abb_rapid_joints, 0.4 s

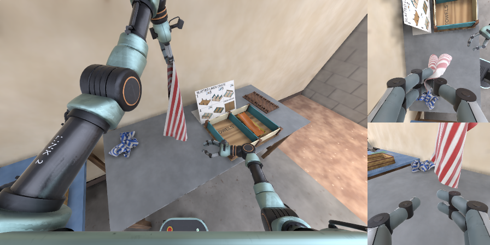R joints 8 14 72 87 -74 -5, 520 -133 185, 29 90 -31, 95 -31 0, 27, tips 0 -22 145, 12 21 147, -12 22 147. L joints 94 -14 33 6 -112 36, 694 60 634, 22 -14 -96, -93 -34 -17, 0, tips 0 4 144, 12 -1 147, -12 0 146. Torso joints 872. Base. Head 0 48. Camera 131 -1 852, 67 0 -74, 0 -100 0
T_ROB_R: MoveAbsJ [8.3,13.9,72.1,87.4,-74.2,-4.6], vmax, fine, tool0;
T_ROB_R: g_MoveTo 26.7;
T_ROB_R: Set_thumb [0.0,-22.3,145.4];
T_ROB_R: Set_index [11.5,21.2,147.1];
T_ROB_R: Set_middle [-11.5,21.7,147.0];
T_ROB_L: MoveAbsJ [94.1,-14.0,33.3,6.0,-112.4,36.3], vmax, fine, tool0;
T_ROB_L: g_MoveTo 0.0;
T_ROB_L: Set_thumb [0.0,4.1,144.4];
T_ROB_L: Set_index [11.5,-1.1,146.6];
T_ROB_L: Set_middle [-11.5,-0.4,145.6];
Set_torso [872.0];
Set_base [0.0,0.0,0.0];
Set_head [0.0,48.0];

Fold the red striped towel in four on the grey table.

T_ROB_R: Set_thumb [0.0,-22.2,146.0];
T_ROB_R: Set_index [11.5,20.9,147.0];
T_ROB_R: Set_middle [-11.5,22.1,146.4];
T_ROB_L: MoveAbsJ [94.1,-13.9,33.4,6.0,-112.5,36.2], vmax, fine, tool0;
T_ROB_L: Set_thumb [0.0,-22.7,126.6];
T_ROB_L: Set_index [11.5,21.2,132.7];
T_ROB_L: Set_middle [-11.5,21.6,132.0];
Set_base [0.0,0.1,0.0];
